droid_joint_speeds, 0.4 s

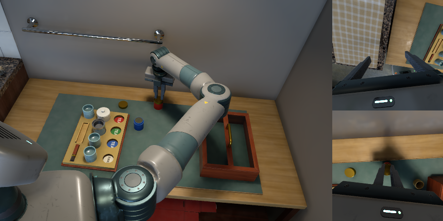R joints 85 54 -92 76 -98 79 -126, 701 -484 74, 12 -7 -99, -50 -87 0, 20. L joints 99 42 -83 89 -83 103 -131, 646 276 280, 0 0 -100, 0 -100 0, 128. Torso joints 682. Base. Camera -227 -185 1015, 64 -24 -73, -27 -96 8

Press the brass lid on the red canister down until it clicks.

[0.03, 0.02, 0.01, 0.03, 0.00, 0.03, 0.01, 0.85, 0.00, 0.00, 0.00, 0.00, 0.00, 0.00, 0.00, 0.00, 0.000, 0.000, 0.000, 0.000]
